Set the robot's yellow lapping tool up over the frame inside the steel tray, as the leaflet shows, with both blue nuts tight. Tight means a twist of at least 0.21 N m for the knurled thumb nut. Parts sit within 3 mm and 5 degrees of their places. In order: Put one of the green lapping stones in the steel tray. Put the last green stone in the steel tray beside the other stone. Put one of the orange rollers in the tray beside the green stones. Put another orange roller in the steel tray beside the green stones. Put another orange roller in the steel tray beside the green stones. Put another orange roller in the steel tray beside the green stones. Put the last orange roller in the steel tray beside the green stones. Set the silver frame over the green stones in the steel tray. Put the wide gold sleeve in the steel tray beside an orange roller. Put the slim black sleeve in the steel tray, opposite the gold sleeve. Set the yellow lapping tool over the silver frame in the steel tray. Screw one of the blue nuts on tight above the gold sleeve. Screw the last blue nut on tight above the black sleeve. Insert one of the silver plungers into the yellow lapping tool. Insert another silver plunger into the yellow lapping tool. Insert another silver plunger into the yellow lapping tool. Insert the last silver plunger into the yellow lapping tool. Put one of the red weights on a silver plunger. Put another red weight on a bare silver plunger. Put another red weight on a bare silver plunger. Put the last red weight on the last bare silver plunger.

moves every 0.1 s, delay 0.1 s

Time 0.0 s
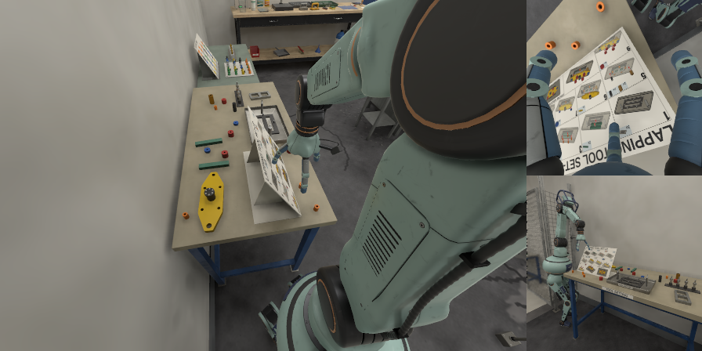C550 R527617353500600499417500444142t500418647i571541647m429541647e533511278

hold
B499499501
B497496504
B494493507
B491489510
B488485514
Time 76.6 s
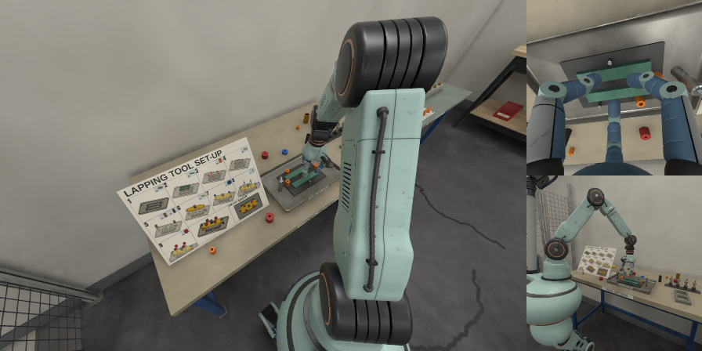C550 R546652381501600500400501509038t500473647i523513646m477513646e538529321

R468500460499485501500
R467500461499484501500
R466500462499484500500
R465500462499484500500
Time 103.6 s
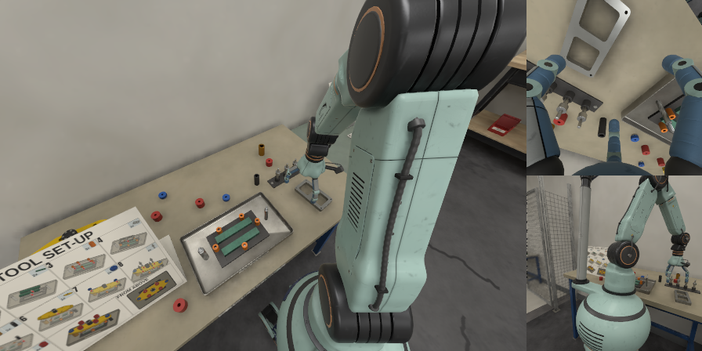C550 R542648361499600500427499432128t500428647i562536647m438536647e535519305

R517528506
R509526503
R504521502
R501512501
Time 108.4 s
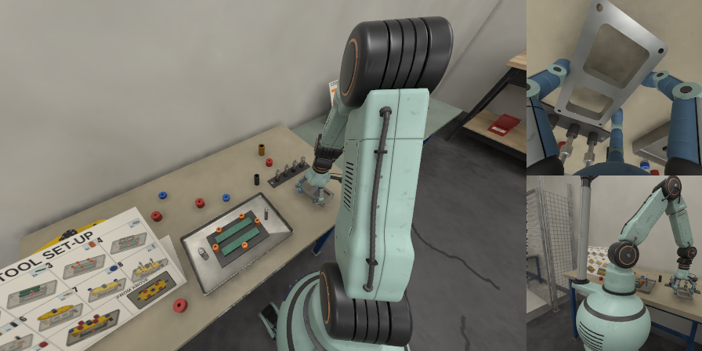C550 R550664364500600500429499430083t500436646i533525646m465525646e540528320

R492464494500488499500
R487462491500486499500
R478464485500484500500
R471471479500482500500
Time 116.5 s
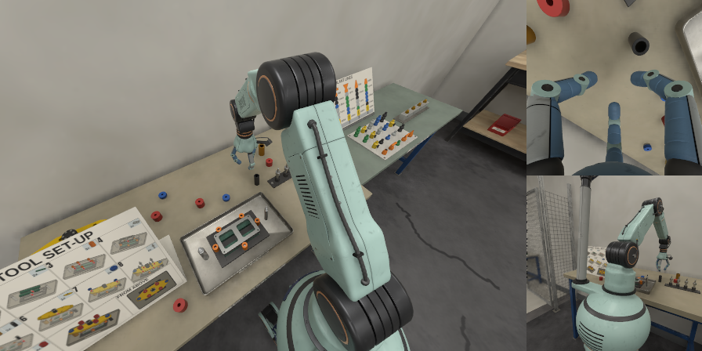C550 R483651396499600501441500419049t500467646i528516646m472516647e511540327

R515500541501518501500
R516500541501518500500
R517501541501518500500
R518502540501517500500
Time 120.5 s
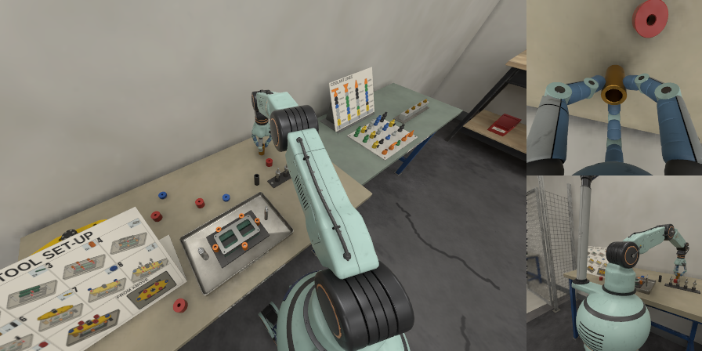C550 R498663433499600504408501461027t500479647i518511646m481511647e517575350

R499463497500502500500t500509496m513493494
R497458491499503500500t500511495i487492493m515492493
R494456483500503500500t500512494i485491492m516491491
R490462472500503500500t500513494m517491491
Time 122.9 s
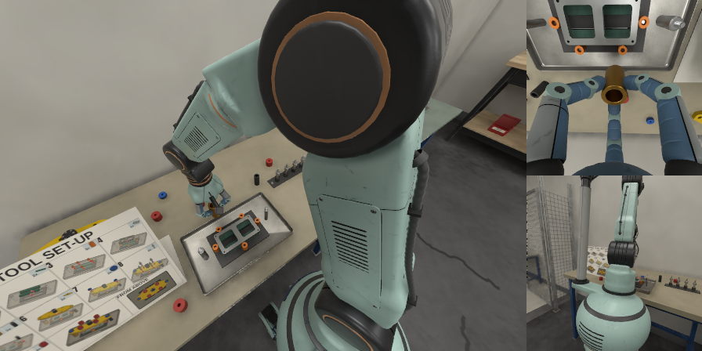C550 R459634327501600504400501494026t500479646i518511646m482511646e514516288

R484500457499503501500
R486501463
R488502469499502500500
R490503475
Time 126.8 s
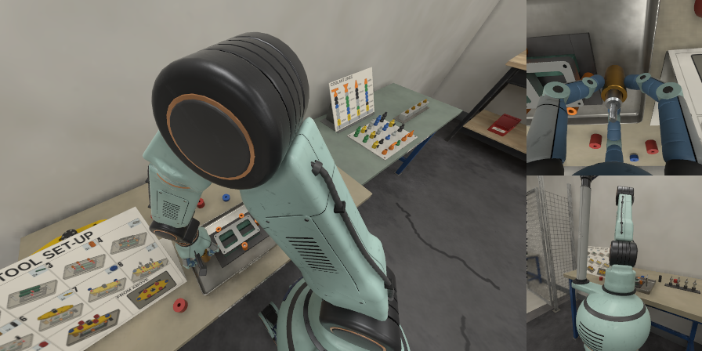C550 R450662303501600503400501499031t500477646i520512646m479512647e493526288

Rt500493500
Rt500496500i504502500m496502500
Rm499501500
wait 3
R500490500
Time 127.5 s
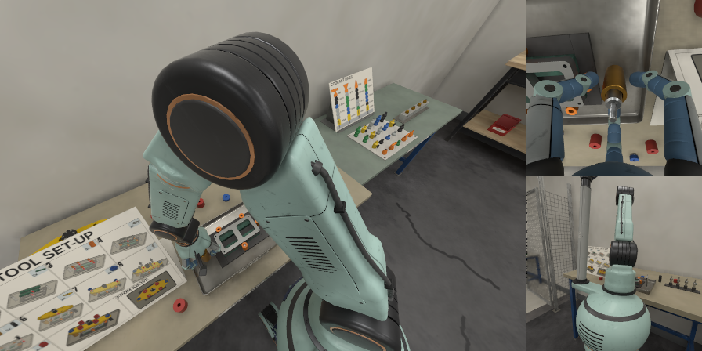C550 R450662303501600503400501499045t500469646i526515647m474515647e493525288

R501479500i499500500m501499500
R502469501500501500500t500504499i495497498m506497498
R505463504t500501500i500499500m501500500
R512460511500502500500t500505499i494496498m506496498
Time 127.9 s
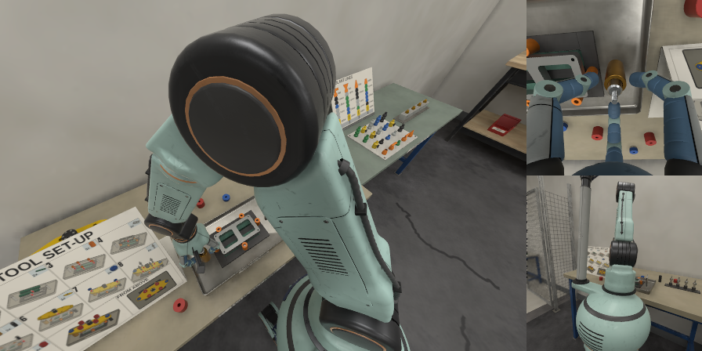C550 R450654303501600503400501500043t500470646i525515646m475515646e500521286

R520462519t500500501i501501501m498501501
R530470527500503499500i501501501
R536482531500503499500t500498501
R538492534500502499500t500499500
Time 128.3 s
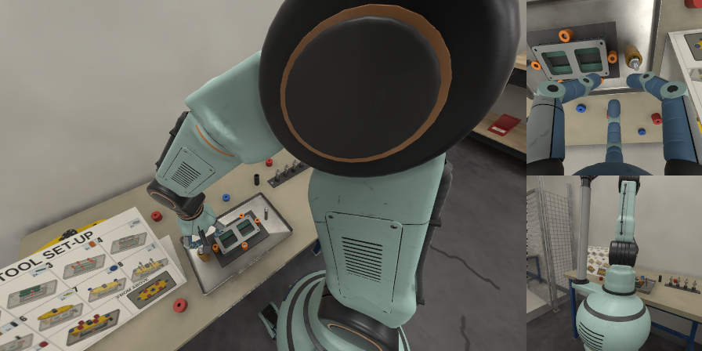C550 R459638311500600503400500503039t500472647i523514646m476514646e515515282

R539498535500503499500
R540500536500503499500
R541501537500503499500
R541501537500503499500
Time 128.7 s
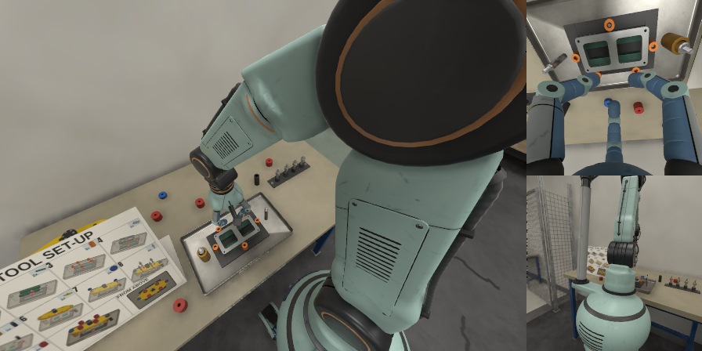C550 R476635325500600501400500507042t500471647i525514647m475514647e523513283

R541501536501503499500
R540501536501503499500
R540501536501503499500
R541500536500503499500
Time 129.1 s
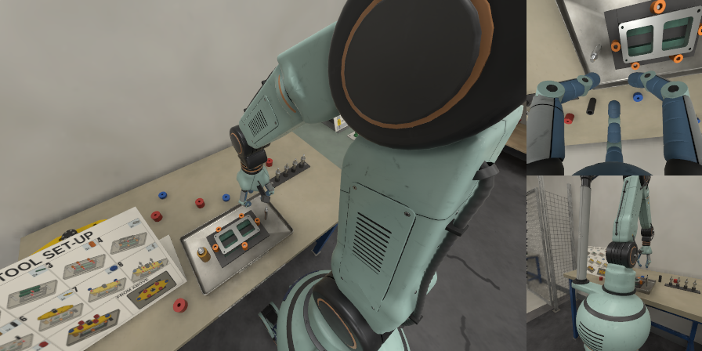C550 R494636341500600501401500511042t500471647i525514647m475514647e526513286

R541501536500503499500
R541501537
R541501537501502499500
R540504536501503499500
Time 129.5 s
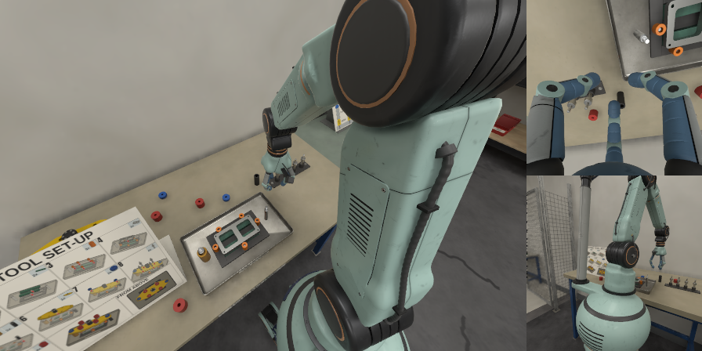C550 R512635357500600500401500515042t500471647i525514647m475514647e528515293

R539508535500503499500
R535514531500502499500
R528521525501502499500
R519526517501502499500
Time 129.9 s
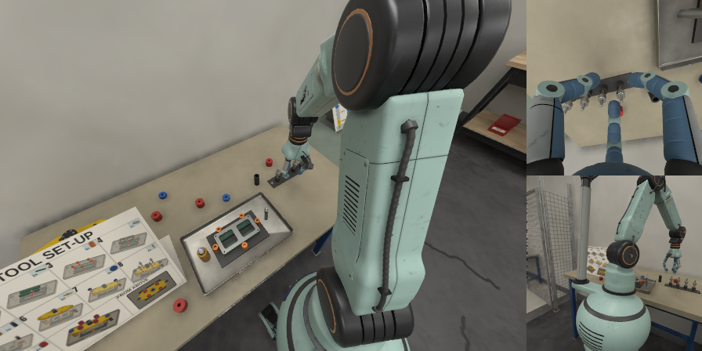C550 R528639371500600500402500519042t500471647i525514647m475514647e531519305

R510527510
R504517504
hold
hold
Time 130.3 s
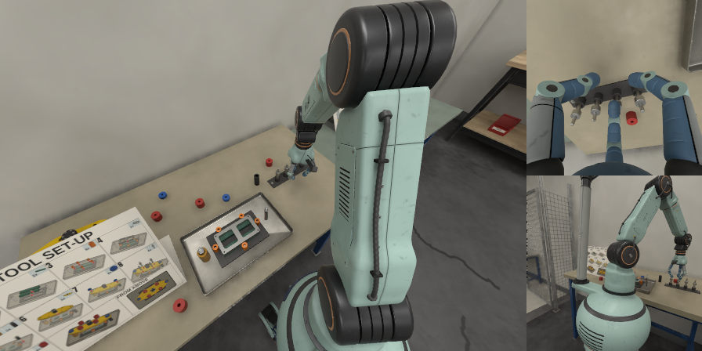C550 R534648376500600500402500521042t500471647i525514647m475514647e533524314

hold
hold
B500502500
B501506500
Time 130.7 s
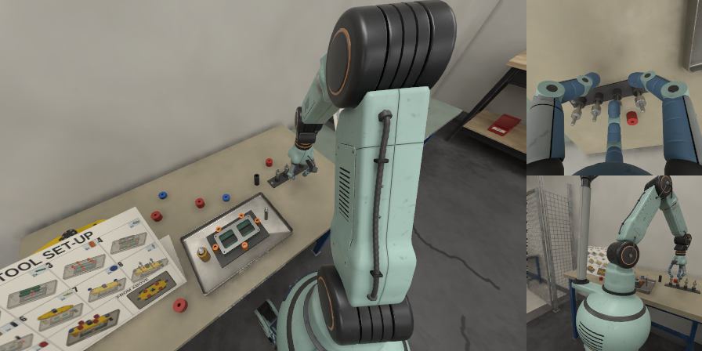C550 R534648376501600501402500521042t500471647i525514647m475514647e533524314

B501510500
B501514500
B502518500
B503522500
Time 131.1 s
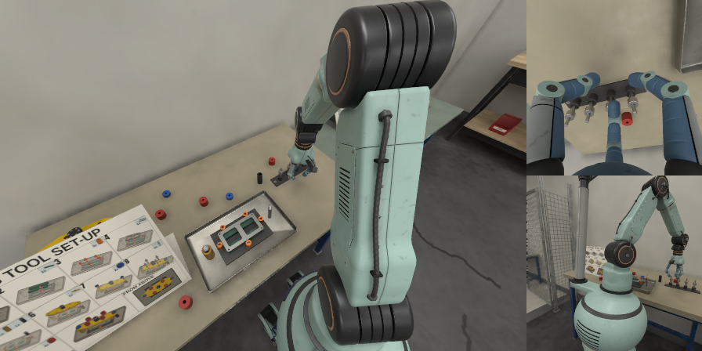C550 R534648376500600501402500521042t500471647i525514647m475514647e533524314

B503525500
B503528500
B503530501
B503532501
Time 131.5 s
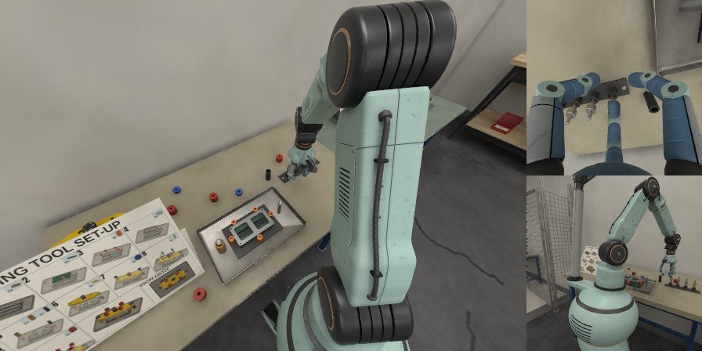C550 R534648376501600501402500521042t500471647i525514647m475514647e534524314

B503534500
B504536500
B504537500
B504538500
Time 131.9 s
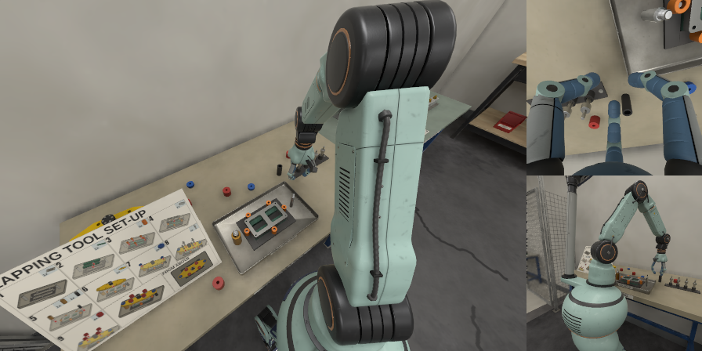C550 R534648376501600501402500521042t500471647i525514647m475514647e534524315

B504538500
B504537500
B504537501
B504535501
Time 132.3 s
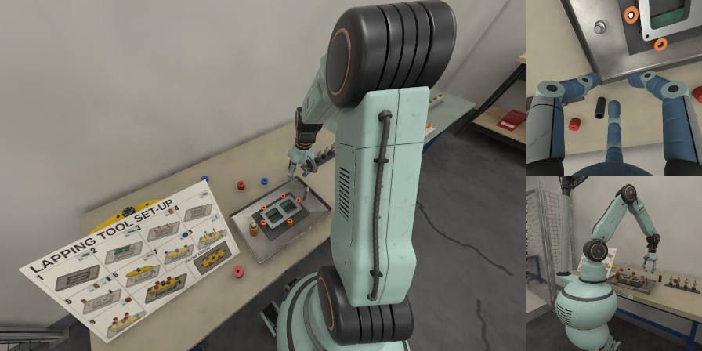C550 R534648376501600501402500521042t500471647i525514647m475514647e534524315

B504533500
B503530500
B503527500
B503526500
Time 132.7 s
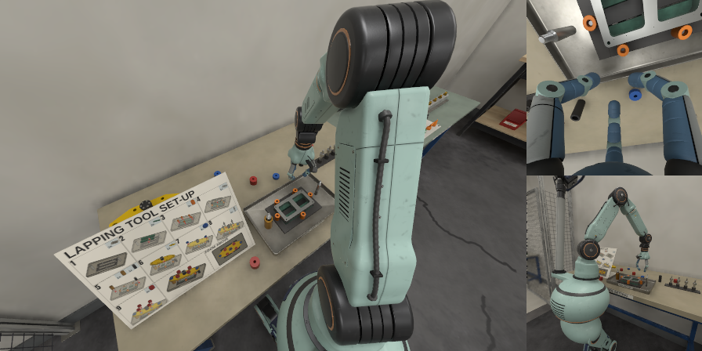C550 R534648376501600501402501521042t500471647i525514647m475514647e534524314

B502522500
B502519500
B502515500
B501511500
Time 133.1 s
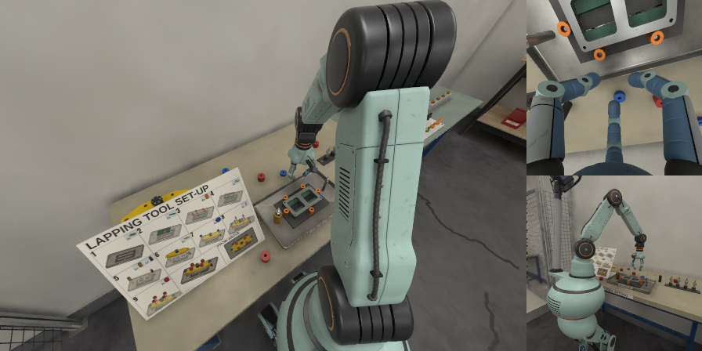C550 R534648376501600501402500521042t500471647i525514647m475514647e533524314

B500507500
hold
hold
hold
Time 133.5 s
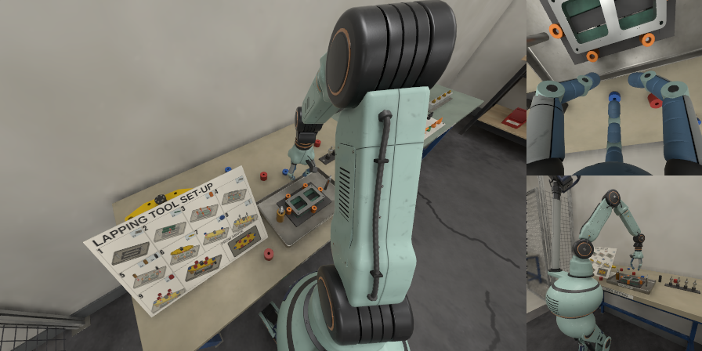C550 R534648376501600501402500521042t500471647i525514647m475514647e533524314

hold
hold
R504495506500499500500
R508492514500498500500
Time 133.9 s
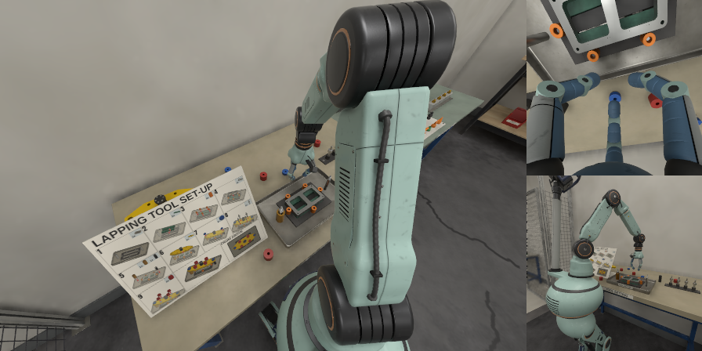C550 R534648376501600501402500520042t500471647i525514647m475514647e533524314

R512493523500498500500
R516495530500497500500
R520497535500495500500
R522499540500495500500
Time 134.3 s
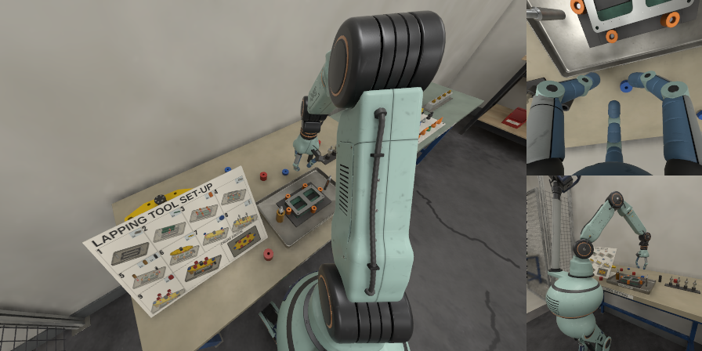C550 R540645387500600500401500516042t500471647i525514647m475514647e535527318

R523500542500495500500
R523501543500494500500
R522503540500494500500
R521507537501495500500
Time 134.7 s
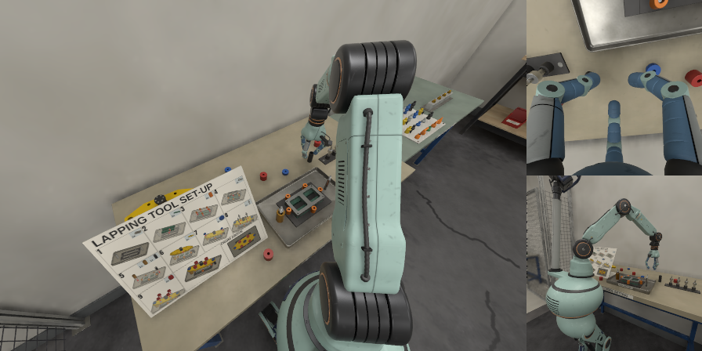C550 R550645406500600499400500507042t500471647i525514647m475514647e540537330

R517512531501496499500
R513516525501497499500
R509518516501498500500
R505518509501498500500
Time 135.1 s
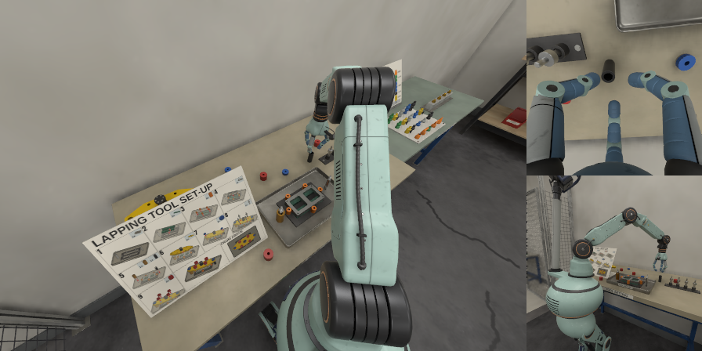C550 R558651418500600499400500501042t500471647i525514647m475514647e545549340

R502511504
hold
hold
R499500499500500500500
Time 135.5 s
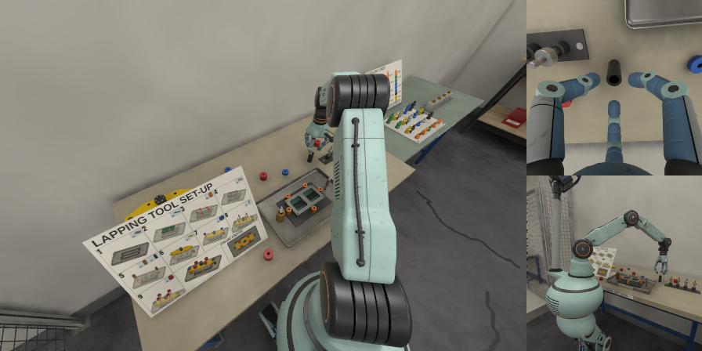C550 R558655420500600500400500500042t500471647i525514647m475514647e546553343

hold
hold
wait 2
R500507500t500502499i497498499m503498499
R501515500t500507498i492495497m508495497
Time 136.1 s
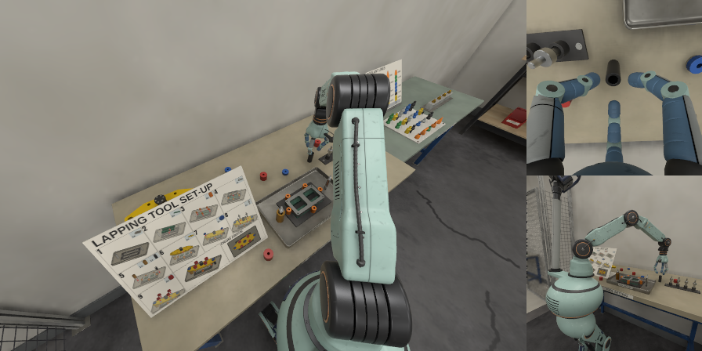C550 R558655420500600500400500500042t500471647i525514647m475514647e546553343

R501518500t500502499i497498499m503498499
R500516500t500506498i492496497m508496497
R500513500t500499501i500500501m500500501
R500510500t500505499i494497498m506497498
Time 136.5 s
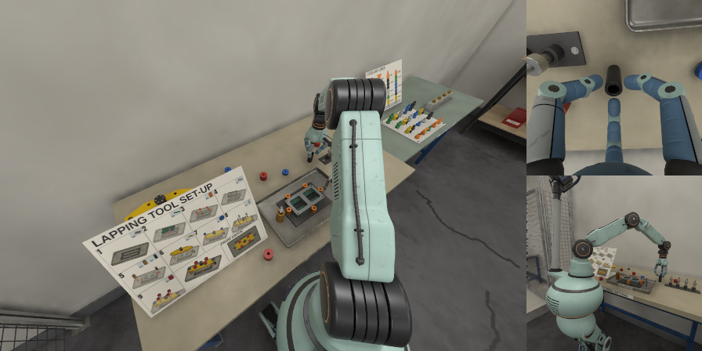C550 R558662420500600500400500500031t500475645i520511645m480511645e546556345

R500505500t500499501i501500501m499500501
R500502500t500498501i504502502m496502502
Rm494503503
Rm496503502
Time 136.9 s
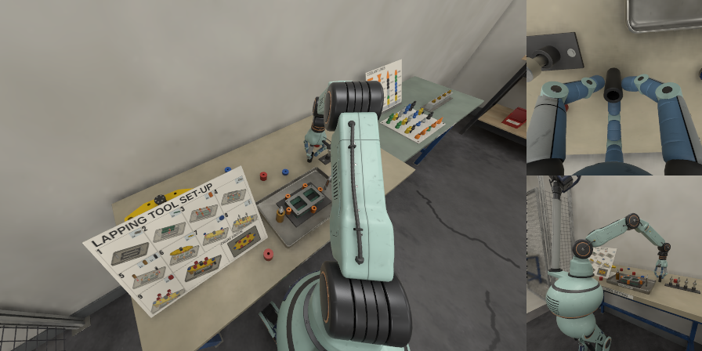C550 R558665420500600500400500500027t500477645i518510645m482510645e546558345

hold
hold
hold
R501499501
hold
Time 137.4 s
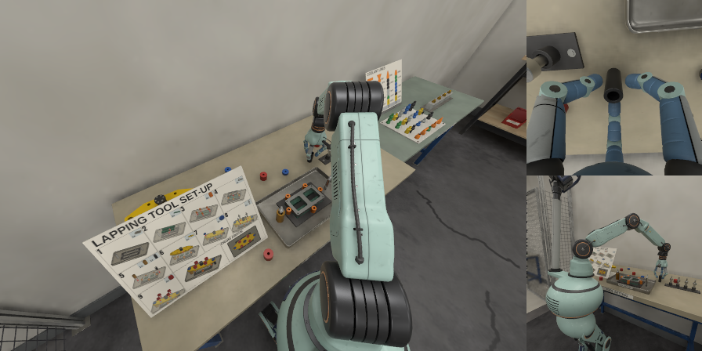C550 R558665420500600500400500500035t500475646i522512647m478513647e546558346

R500500500
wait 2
Rt500504500i496497500m505497500
hold
Rt500504501i495497500m505497500
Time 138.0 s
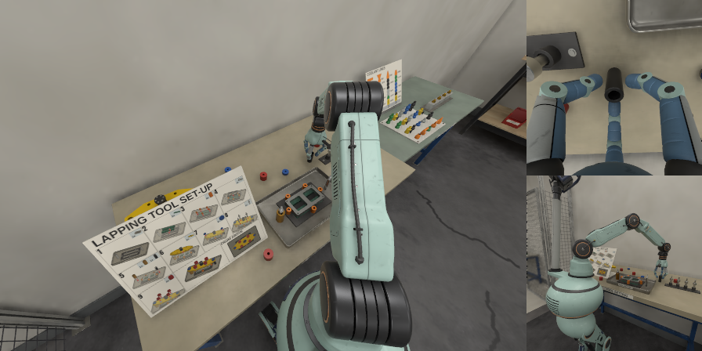C550 R559664420500600500400500500035t500475646i522512647m478513647e546558346

Rt500504501i495498500m505497500
Rt500505500i495498500m505497500
Rt500506500i495498500m505497500
Ri499500499m501499499
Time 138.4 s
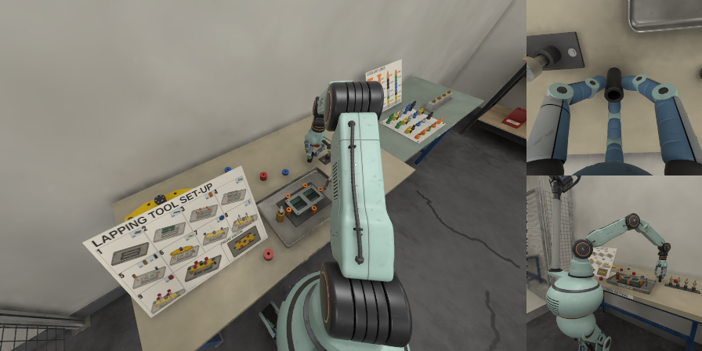C550 R559664420500600500400500500022t500481647i516509647m484510647e546558346

Rt500506497i493496496m508495495
Rt500510494i487492492m514492491
Rt500513493i482489490m519489489
hold
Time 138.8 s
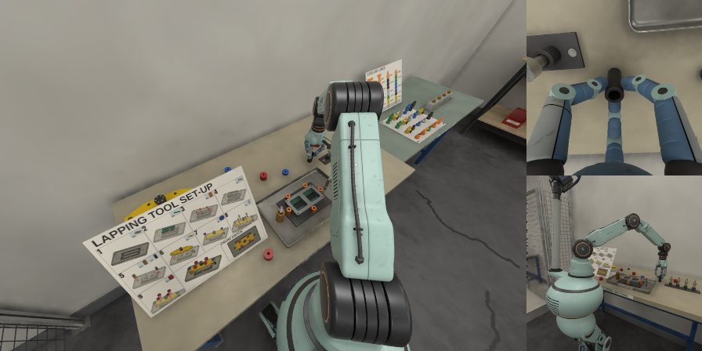C550 R559665420500600500400500500019t500483646i515508646m486509646e546558346

Ri482491490m516490491
hold
hold
R500491500
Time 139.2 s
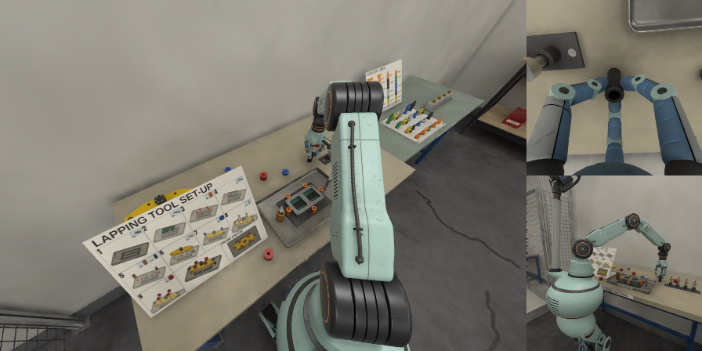C550 R559665420500600500400500500018t500483646i515508646m486509646e546558346

R500481500
R501472499
R501465497
R502460491
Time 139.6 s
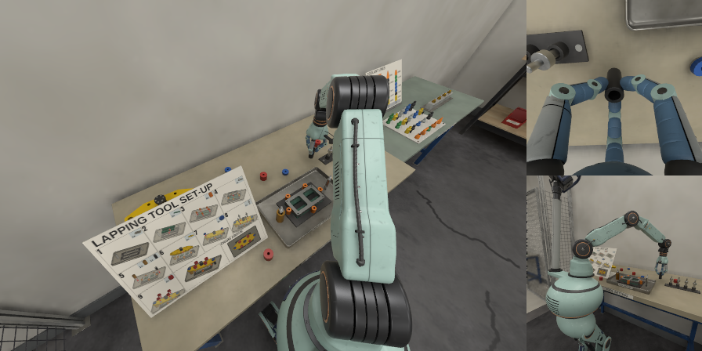C550 R559655420500600500400500500018t500483646i515508646m486509646e546554343

R503458483
R506463472
R509471462
R510482455
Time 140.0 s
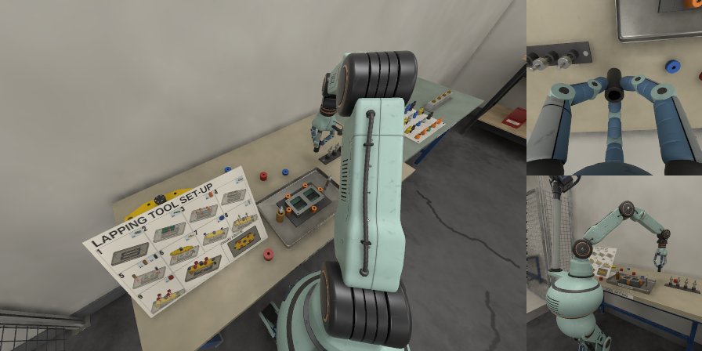C550 R561638410500600501400500500018t500483646i515508646m486509646e545541334

R510492452
R511497453
R510500457
R509502462
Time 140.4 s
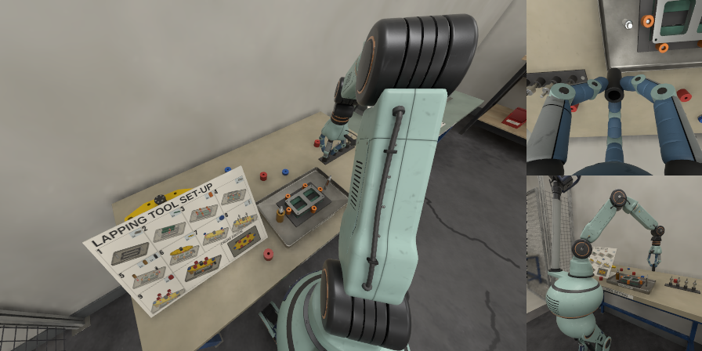C550 R565635390500600501400500500018t500483646i515508646m486509646e545528319

R507502468
R506503474i481492490
R504505480
R502504489
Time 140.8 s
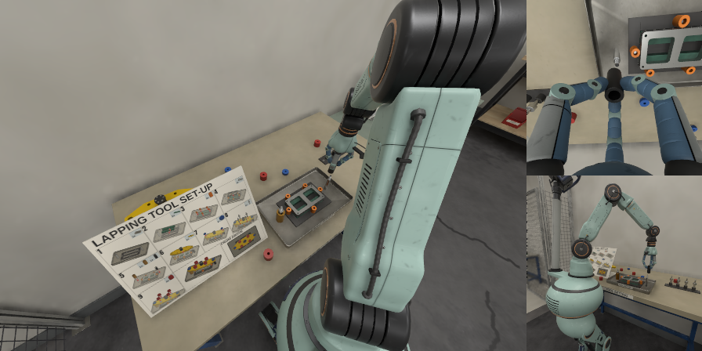C550 R568636376500600501400500500018t500483646i515508646m486509646e545522310

hold
hold
hold
R500505500499500500500
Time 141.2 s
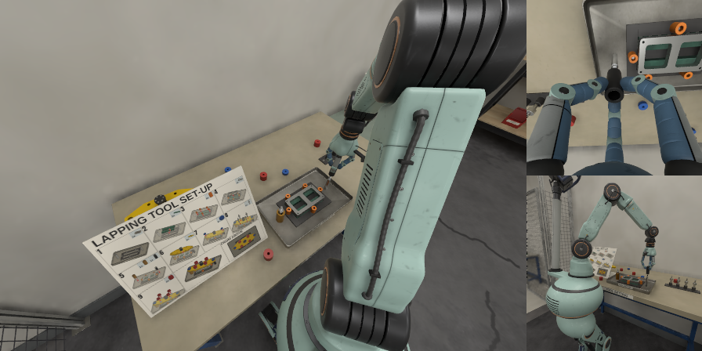C550 R568637374500600500400500500018t500483646i515509646m486509646e545521309

R500511500
R500512500
R500510500
R500508500
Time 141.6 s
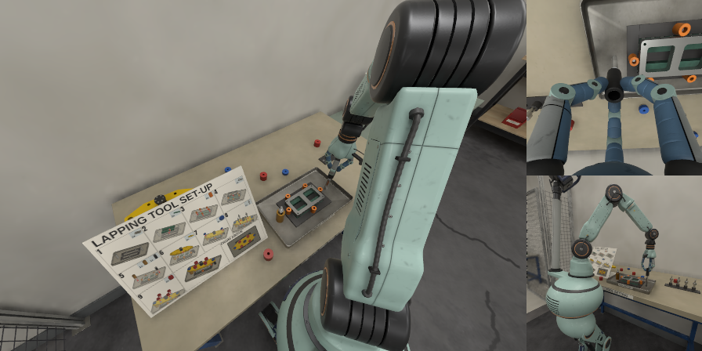C550 R568641374500600499400500500018t500483646i515509646m486509646e545523311

R500505500
R500504500
R500504500
R500505500
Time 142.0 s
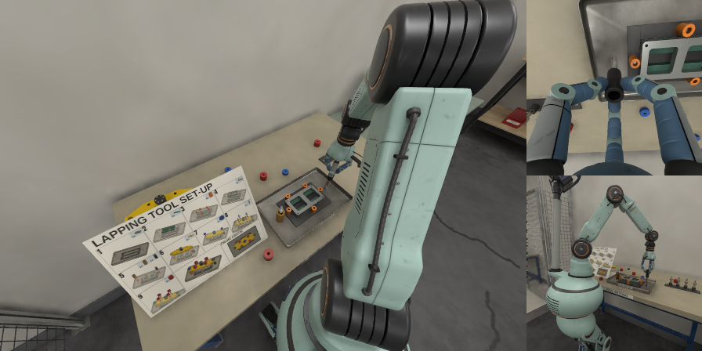C550 R568644374500600499400500500018t500483646i515509646m486509646e546524313

R500506500
R500508500
R500510500
R500513500
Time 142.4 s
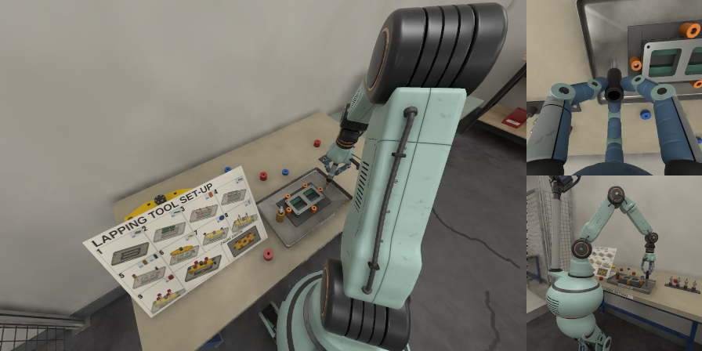C550 R568647375500600499400500500018t500483646i515509646m486509646e546525315

R500516500
R500519500
R500521499
R500519500
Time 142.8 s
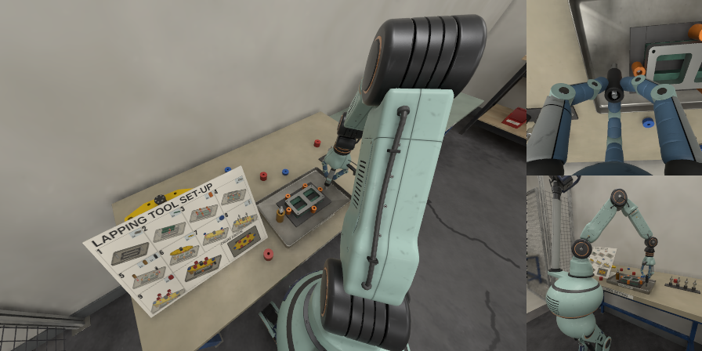C550 R568655374500600499400500500018t500483646i515509646m486509646e547528319

R500516500
R500511500
R500507500
R500504500
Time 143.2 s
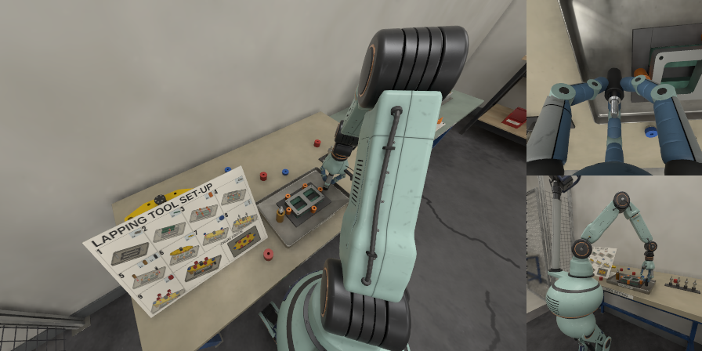C550 R568662374500600499400500500018t500483646i515509646m486509646e548531323

hold
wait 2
Rt500506497i491496495m508495496
Rt500500499i499500500m501500500
Rt500498500i502501500m498501500
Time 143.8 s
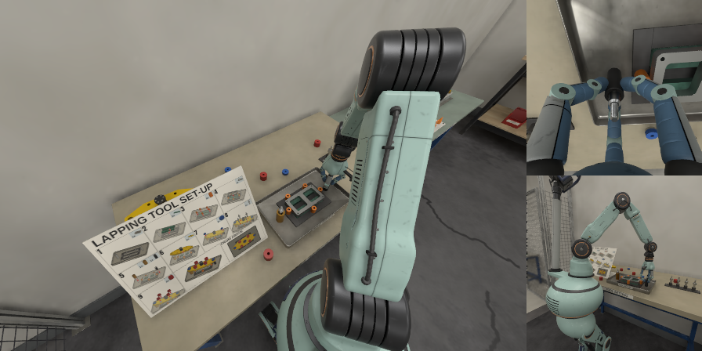C550 R568662374500600499400500500018t500483646i515509646m485509647e549532324

Rt500496500i503502500m497502500
Rt500492500i507504499m492504499
Rt500492500i507504500
Rt500495500i505503500m495503500
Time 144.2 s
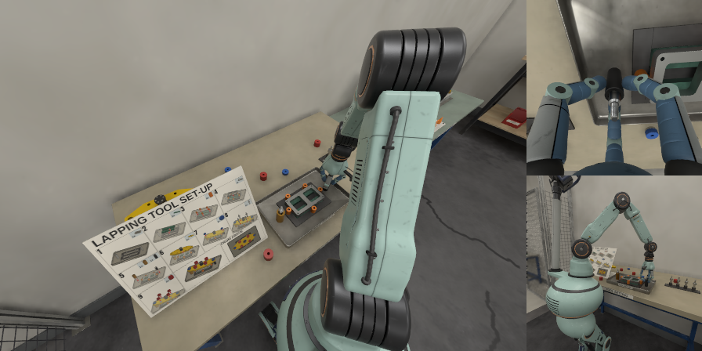C550 R568662374500600499400500500027t500478646i518511646m482511647e549532324

hold
hold
hold
R500490500t500490500i509505500m491505500
R500479500
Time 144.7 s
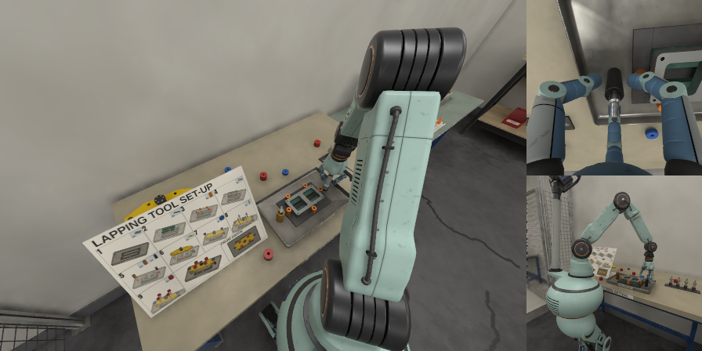C550 R568662374500600499400500500038t500473646i523514646m477514647e549532324

R499469500t500491500
R499462500
R497455500
R492451501
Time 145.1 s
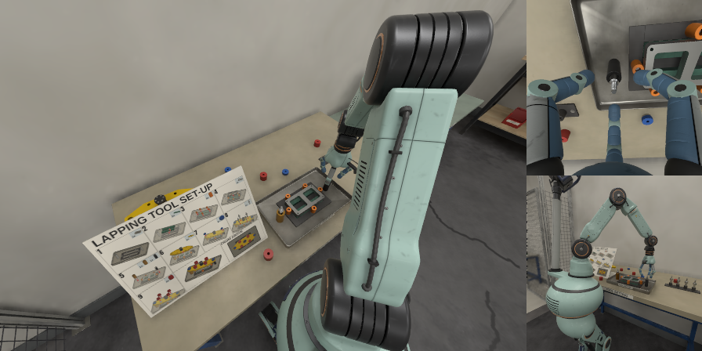C550 R568652375500600500400500500056t500464646i531518647m469518647e547526316

R482452502
R473456503
R464466504
R456475505
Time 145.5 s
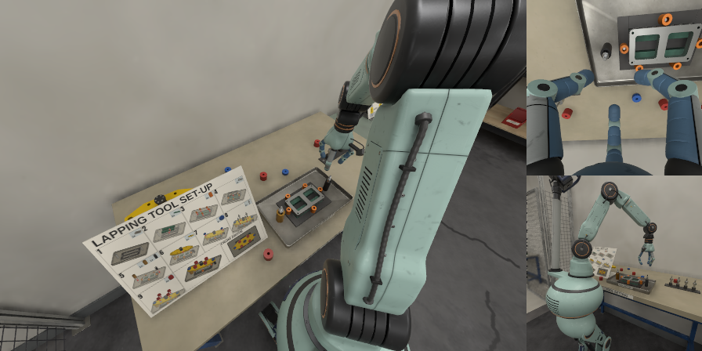C550 R561628375500600500400500500058t500463647i532519647m468519647e541519305

R451486504
R448493504
R447497503
R447500502
